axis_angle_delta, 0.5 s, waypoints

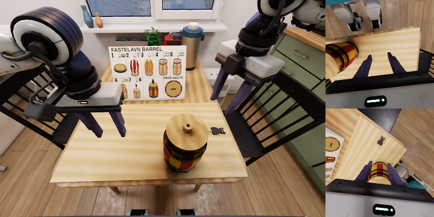R 418 -189 256, 0 1 -100, -90 -43 0, 56. L 337 154 216, 0 0 -100, -3 100 0, 60. Base. Head 0 49. Camera 148 0 538, 66 0 -75, 0 -100 0

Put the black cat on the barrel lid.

right position: 3.7 -5.7 -15.0; rotation: -0.02 0.00 -1.00 19.4
left position: 0.0 0.0 0.0
base: 0.0 0.0 0.0
head: -0.1 0.0
